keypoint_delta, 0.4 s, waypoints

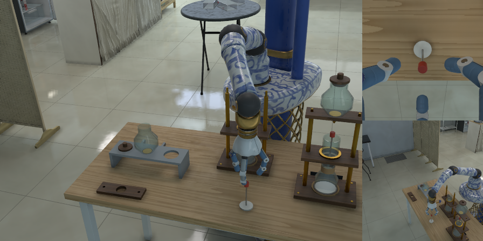R 160 818 1080, 0 100 0, 65 0 -76, 66, tips 0 -41 146, 35 21 146, -35 20 147. Base. Camera 957, -3 49 87, 100 7 0

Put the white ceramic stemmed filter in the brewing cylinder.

R500524498510500489491500511t500509500i493496500m507496500 B500500500
